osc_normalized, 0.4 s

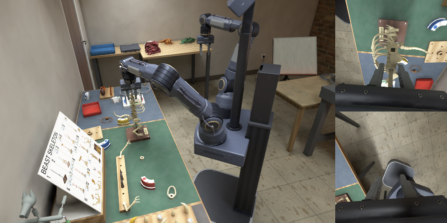R 281 -369 394, 0 -1 -100, -89 -45 0, 40. L 529 191 272, 17 -20 -97, 77 64 0, 31. Base. Camera -185 1118 849, 40 -76 -51, -90 -44 -5

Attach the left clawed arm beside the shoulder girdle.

[0.000, 0.000, 0.000, 0.000, 0.000, 0.000, 0.27, -0.012, 0.018, 0.063, 0.000, 0.000, 0.000, 0.33, 0.000, 0.000, 0.000]
